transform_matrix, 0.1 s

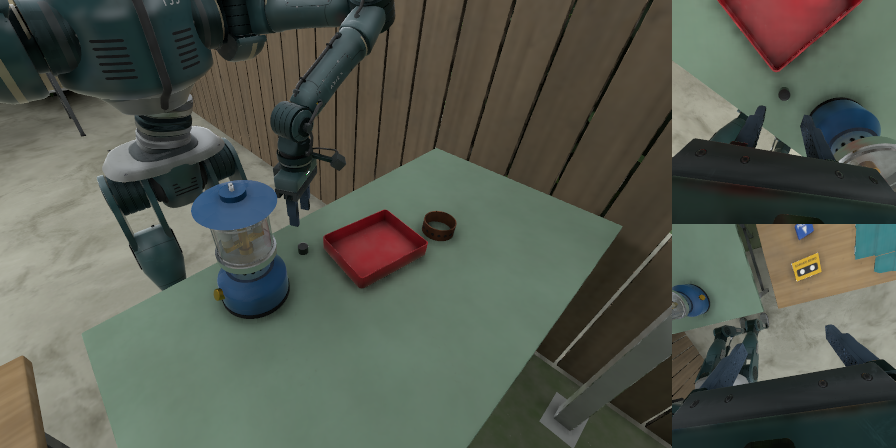R 323 -446 453, 0 0 -100, 0 -100 0, 110. L 377 133 121, -1 0 -100, 52 -86 -1, 50. Base. Camera 858 -179 570, -58 50 -65, 65 76 0
right matrix: 1.000 0.000 0.000 0.323 0.000 -1.000 0.000 -0.446 0.000 0.000 -1.000 0.453; gripper: 0.110
left matrix: 0.855 0.518 -0.008 0.377 0.518 -0.855 0.001 0.133 -0.006 -0.005 -1.000 0.121; gripper: 0.050
base: 0.000 0.000 0.000

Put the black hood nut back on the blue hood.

left matrix: 0.856 0.517 -0.004 0.376 0.517 -0.856 0.000 0.133 -0.004 -0.002 -1.000 0.070
